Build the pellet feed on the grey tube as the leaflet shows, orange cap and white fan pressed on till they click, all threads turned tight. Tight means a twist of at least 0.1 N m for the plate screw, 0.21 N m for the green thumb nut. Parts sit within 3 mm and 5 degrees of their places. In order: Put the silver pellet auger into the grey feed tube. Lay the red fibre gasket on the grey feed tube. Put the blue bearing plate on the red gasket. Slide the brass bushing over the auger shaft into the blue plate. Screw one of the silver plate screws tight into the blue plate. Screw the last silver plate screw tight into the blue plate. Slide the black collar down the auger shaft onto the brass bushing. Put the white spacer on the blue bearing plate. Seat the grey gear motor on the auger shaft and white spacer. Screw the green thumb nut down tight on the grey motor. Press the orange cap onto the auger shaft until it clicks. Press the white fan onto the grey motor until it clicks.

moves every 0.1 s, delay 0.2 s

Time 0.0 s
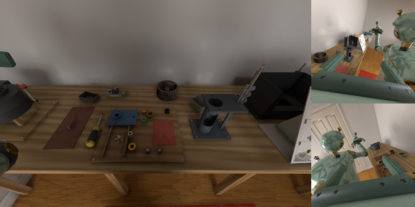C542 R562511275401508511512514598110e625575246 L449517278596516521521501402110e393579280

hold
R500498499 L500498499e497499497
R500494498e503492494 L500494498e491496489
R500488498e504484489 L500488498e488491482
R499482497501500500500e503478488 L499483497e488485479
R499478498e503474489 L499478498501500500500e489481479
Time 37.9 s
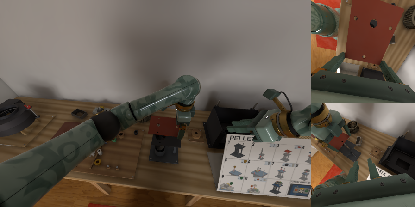C542 R569591317460577550578500563027e637549234 L525612333500600500506500600104e461573304

L499502497
hold
L500502497
L501502498
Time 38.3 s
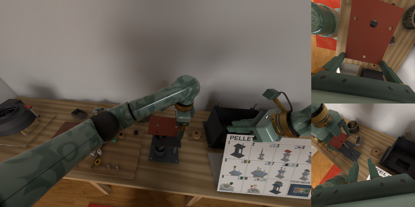C542 R569591317460577550578500563027e638549234 L525612332500600501506499600104e460573304

L502502498
L502502499
L501502500
L499502501
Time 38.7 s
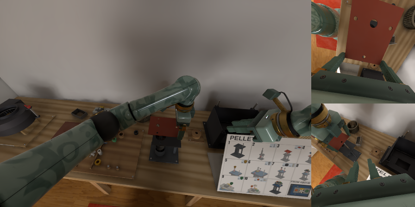C542 R569591317460577550578500563027e638549234 L525612332500600501506499600104e461573304

hold
hold
hold
hold
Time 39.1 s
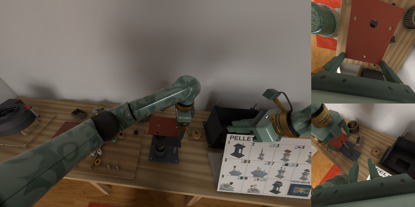C542 R569591317460577550578500563027e638549234 L525612332500600500506500600104e460573304

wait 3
L498502500
hold
L498502499
hold
L500502498
L501502498
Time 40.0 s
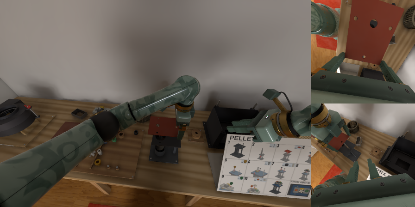C542 R569591317460577550578500563027e638549234 L525612332501600501506499600104e460573304

L502502498
L503502499
L502502501
L501502503
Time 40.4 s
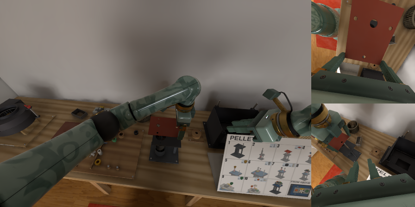C542 R569591317460577550578500563027e638549234 L526612332500600501506499600104e461573304

L499502503
L497502503
L496502502
L495502500
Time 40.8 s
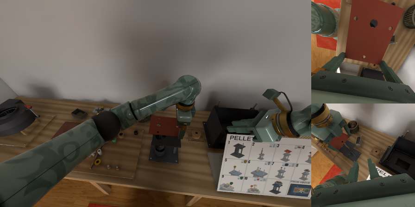C542 R569591317460577550578500563027e638549234 L526612333500600500506500600104e461573304

L496502497
L497502496
L499502495
L501501496
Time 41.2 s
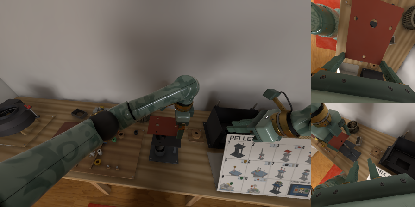C542 R569591317460577550578500563027e638549234 L524612332500600501506499600104e460573304

L503500497
L504500498
L506500499
L507500500
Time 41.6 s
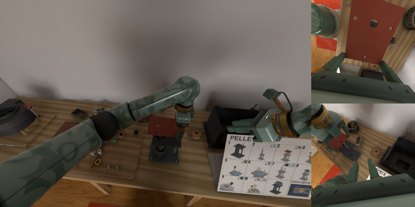C542 R569591317460577550578500563027e638549234 L525612331500600501506499600104e460573304

L505499501
L503499501
hold
hold
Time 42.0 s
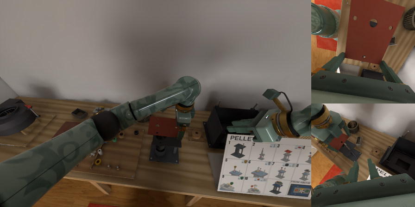C542 R569591317460577550578500563027e638549234 L525612332499600500506500600104e461573304

L503499500
R501500500
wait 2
L503506500
L502514499
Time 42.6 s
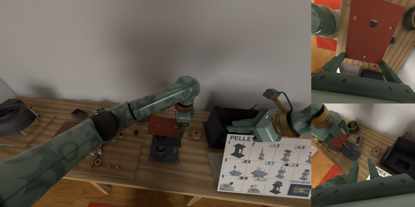C542 R569591317460577550578500563027e638549234 L525612332499600500506500600104e461573304

L502525498
L501532499
L500533499
L499530499
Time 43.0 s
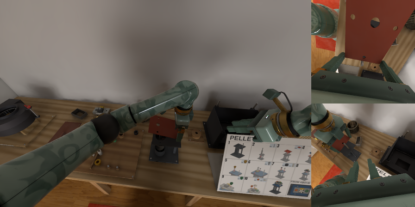C542 R569591317460577550578500563027e638549234 L525618332500600500506500600104e460576302

L499523499
L500514499
L501507499
L500505499
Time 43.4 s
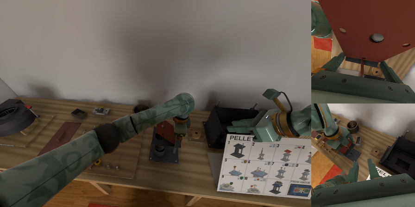C542 R569591317460577550578500563027e638549234 L524630332499600500507500600104e461582299

hold
hold
L500503499
L500500499
hold
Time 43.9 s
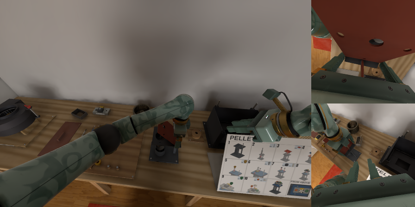C542 R569591317460577550578500563027e638549234 L525631332500600501506499600104e461582299

hold
hold
hold
hold
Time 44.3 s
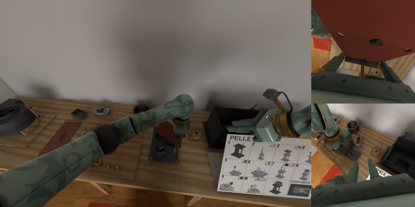C542 R569591317460577550578500563027e638549234 L525631332500600501506499600104e460583299

L499493500e501501500
L499484500
L499471500
L498461500
L498456500
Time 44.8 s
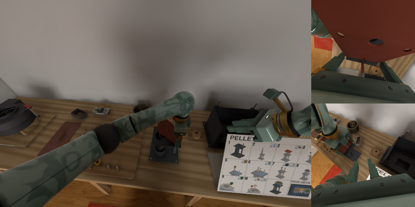C542 R569591317460577550578500563027e638549234 L524626332500600500506500600104e460582299

L497456500500499500500
L492464501500493497500
L484474502500486492500
L469486505500479488500e454509503
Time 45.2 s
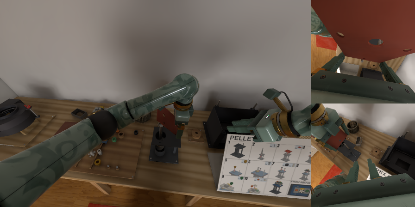C542 R569591317460577550578500563027e637549234 L523608332501600501504499600104e458573305

L457495508501474485500e441522495
L450503510503471483500e436530485
L449509511506470484500e438533475
L450513512508470485500e444533467
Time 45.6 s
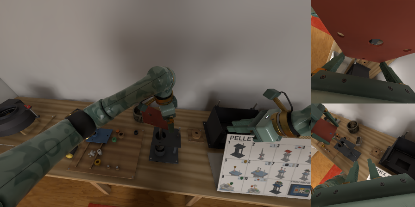C542 R569591317460577550578500563027e638549234 L509602335519598507472499596104e441575306

L450515513509471486500e449532460
L451520514510471487500
L453524515512471488500
L456530514513471490500
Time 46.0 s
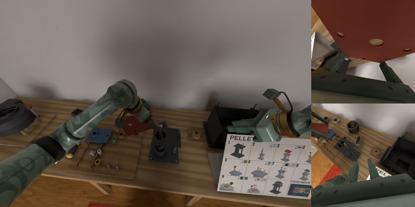C542 R569591317460577550578500563027e638549234 L487608340533590530433499574104e416589292

L460535513514473492500
L467541511513476494500
L473547509512478496500
L480551507510482497500
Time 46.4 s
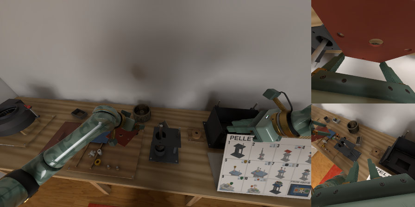C542 R569591317460577550578500563027e638549234 L469622346526577559409499541104e403600271

L485553505508486498500
L490554504506489499500
L494555502505491499500
L498554501504493499500e520512489
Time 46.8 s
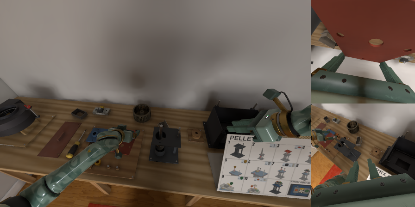C542 R569591317460577550578500563027e638549234 L460643349513567573402499518104e404608256

L500548500502495500500
L501536499
L501524499500499500500
L501511499
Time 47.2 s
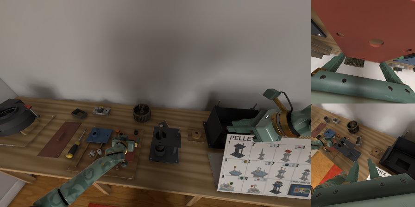C542 R569591317460577550578500563027e638549234 L459664349506563578400499509104e412613250

hold
L501500500
hold
hold
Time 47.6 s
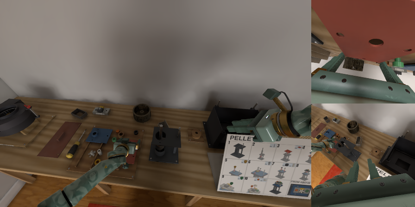C542 R569591317460577550578500563027e638549234 L459669349506563578400499509104e415614250

hold
L500502500
L500504500
L500505499
L500506499
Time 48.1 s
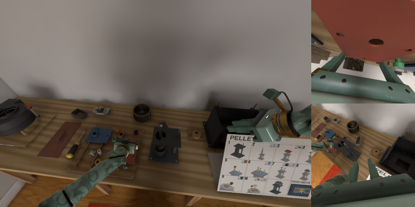C542 R569591317460577550578500563027e638549234 L459670349506563578400499509104e416614250

L500506500
L500504500
hold
hold
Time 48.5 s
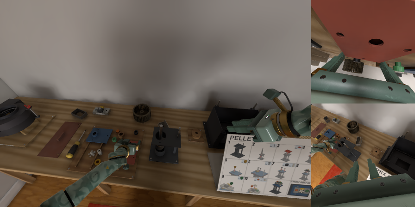C542 R569591317460577550578500563027e638549234 L459672349506563578400499509104e417614250

hold
L500500500500500500510
hold
hold
hold
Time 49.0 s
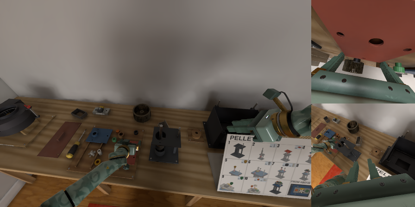C542 R569591317460577550578500563027e638549234 L459672349506563578400499509110e417614250

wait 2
L500493499
L499486500499500500500
L498484500494500500500
L497485500488500501500
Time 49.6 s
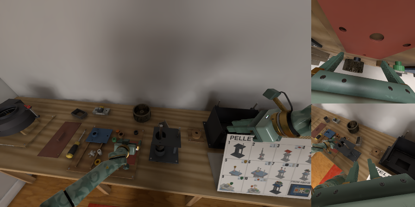C542 R569591317460577550578500563027e638549234 L459670349506563578400499509110e416614250

L495487499482500502500e491491522
L495489497477500502500e495490527
L496492494474500502500
L497494492473500503500
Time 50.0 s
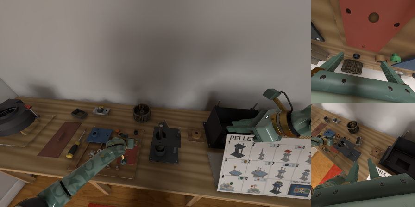C542 R569591317460577550578500563027e638549234 L457664349504577564400499508110e413612255

L500496490472500503500
L502498489473500502500
L503500489475500502500
L504502489479500502500
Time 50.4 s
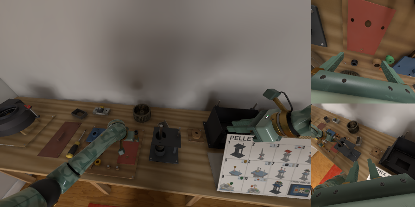C542 R569591317460577550578500563027e638549234 L457662346502596529400499508110e416609267

L503502492485500502500
L501502495490500501500
hold
L500501499
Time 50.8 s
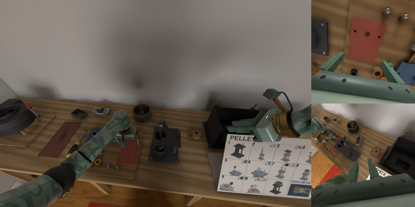C542 R569591317460577550578500563027e638549234 L458663342500600503400500509110e424606275

hold
hold
hold
L500504500
L500510500
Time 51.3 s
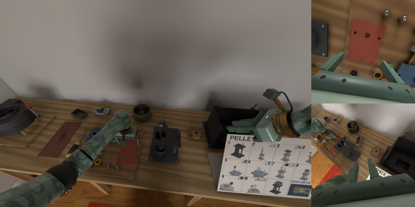C542 R569591317460577550578500563027e638549234 L458664341500600500400500509110e425606277

L501516500
L501520500
L500518500
L499513499
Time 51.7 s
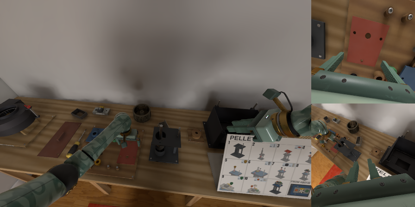C542 R569591317460577550578500563027e638549234 L458669341500600500400500509110e426606277

L500509499
L500507500
L500503500500499500500
hold
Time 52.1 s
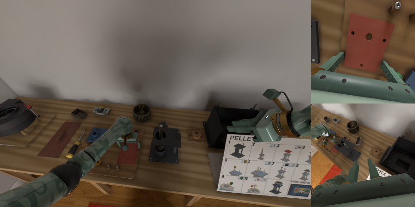C542 R569591317460577550578500563027e638549234 L458675341500600500400500509110e428606277

L500501500
hold
L500501500500500500491
hold
hold
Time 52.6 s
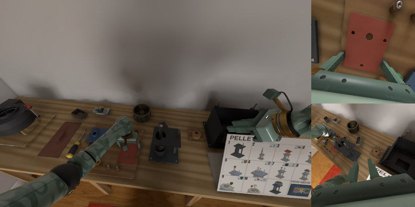C542 R569591317460577550578500563027e638549234 L458675341500600500400500508110e428606277

hold
hold
L500501499500500500497
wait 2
L500495499
L500487499500501500500
L499472500500503500500
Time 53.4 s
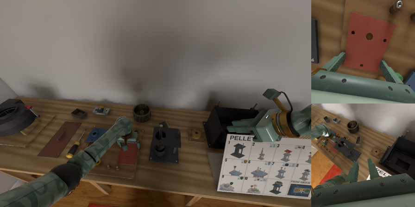C542 R569591317460577550578500563027e638549234 L458675341500600500400500508103e428606277

L499460499500505500500
L500451498500508500500
L501448496500511500500e490494506
L502447495499514500500
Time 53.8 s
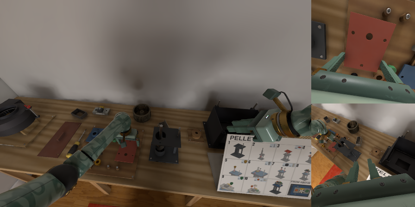C542 R569591317460577550578500563027e638549234 L458664341500600500401500512103e425606276

L505447494499517500500
L509447493500520500500e483478522
L514448492500522500500e475465531
L520452490499524501500e478456536
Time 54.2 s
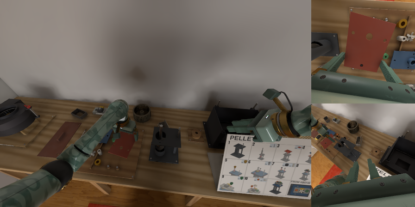C542 R569591317460577550578500563027e638549234 L460642339500600500405500531103e421603279

L526456490498525501500e489455536
L532460491498526500500e503459534
L538464491499527500500e515465530
L543469492499527500500e525470526
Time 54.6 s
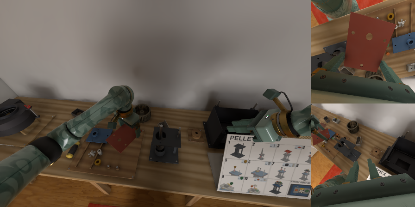C542 R569591317460577550578500563027e638549234 L468622336500600501421499562103e414587293

L546474494499526500500e533474523
L549479495500525499500e539481518
L551484496500524499500e542483514
L552489497500523500500
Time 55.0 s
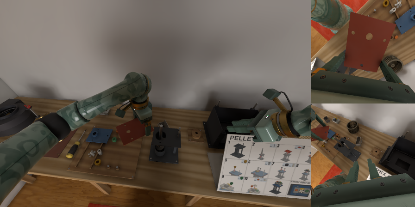C542 R569591317460577550578500563027e638549234 L486608333499600500451500587103e423574305

L552493498500523500500
L549499499500522499500
L543504500500520499500
L529508500501515499500
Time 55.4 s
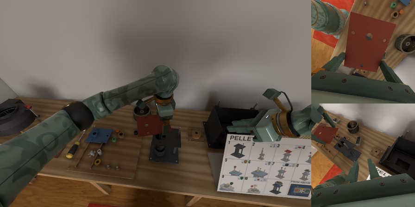C542 R569591317460577550578500563027e638549234 L508603332499600500484500599103e443568309

L515510500501509499500e519513491
L505507500501504499500
L501503500
hold
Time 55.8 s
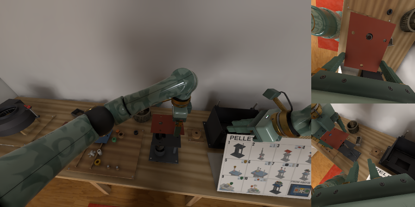C542 R569591317460577550578500563027e637549234 L521606332500600500507500600103e457571306

L500499500500500500500
hold
hold
hold
L499504500
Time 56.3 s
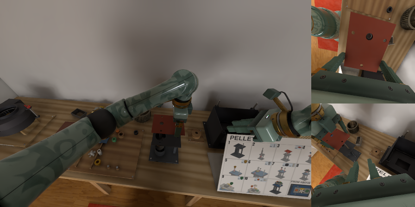C542 R569591317460577550578500563027e638549234 L522607332500600500509500600103e458572305

L499508500500501500500
L499510500
L499509499
L500507499
L500505500
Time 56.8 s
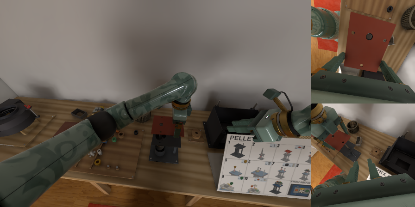C542 R569591317460577550578500563027e638549234 L522610332500600500509500600103e458574304

L500503500
hold
hold
hold
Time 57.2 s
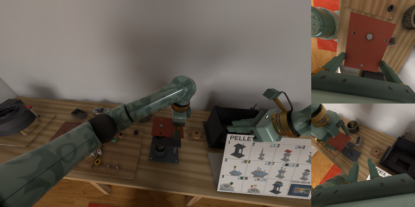C542 R569591317460577550578500563027e638549234 L522612332500600500509500600103e458576303

hold
L500505499
L500513499
L500523499
L499530500
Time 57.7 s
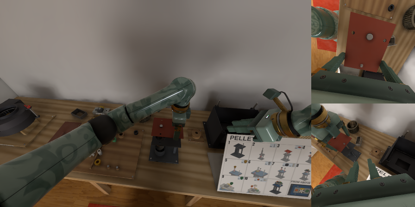C542 R569591317460577550578500563027e638549234 L522614332500600500509500600103e458576303

L499531500
L500527499
L500520499
L500513500
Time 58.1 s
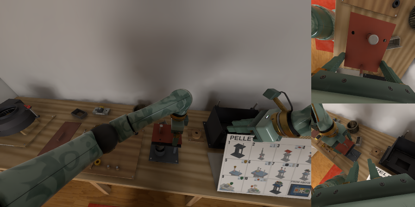C542 R569591317460577550578500563027e638549234 L522626332500600500509500600103e459583299

L500505500
hold
hold
hold
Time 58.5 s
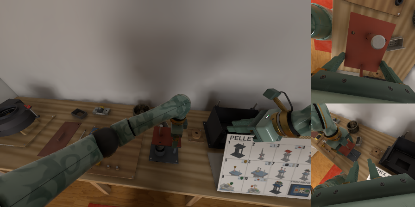C542 R569591317460577550578500563027e638549234 L522631332500600500509500600103e459585297

L499500500500500500507
hold
hold
hold
hold
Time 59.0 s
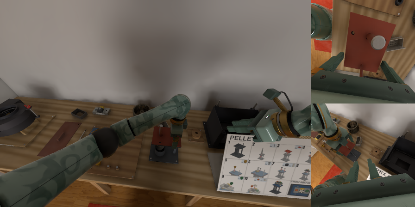C542 R569591317460577550578500563027e638549234 L522631332500600500509500600110e459585297

hold
L500493499
L499485500
L492482502
L483483504e486498505
L468488507e474502505
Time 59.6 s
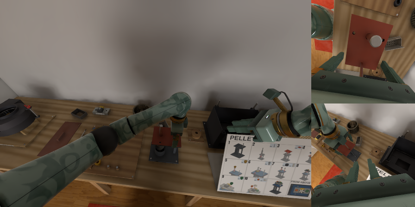C542 R569591317460577550578500563027e638549234 L521627332500600500510500600110e458584298

L454494511e462504504
L447500513e457505502
L446503513e457505498
L446505512e459505495
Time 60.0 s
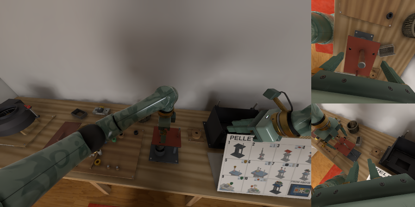C542 R569591317460577550578500563027e638549234 L506623336500600501509499600110e447585300

L445506513e460504493
L445508513e463504491
L446509513e467504489
L446510513e469503488
